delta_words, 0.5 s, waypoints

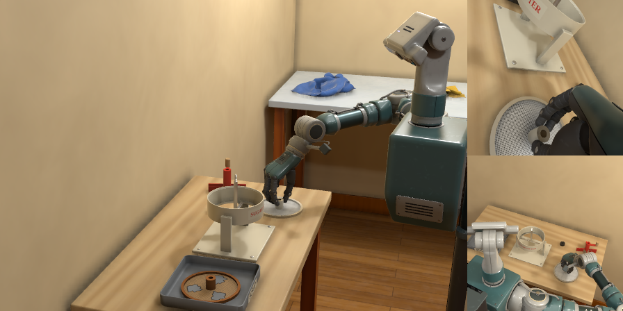R 138 798 1774, -1 100 0, -86 -1 -50, 17, tips 15 30 124, 24 62 125, 6 63 125, -10 40 65, -21 39 59. Base. Camera 826, 0 35 94, 100 0 0

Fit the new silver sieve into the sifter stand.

R left 5 up 65 near 8 tipright 1 close 17t502519493i499490496m499490496r500500495l501501496 B500499500
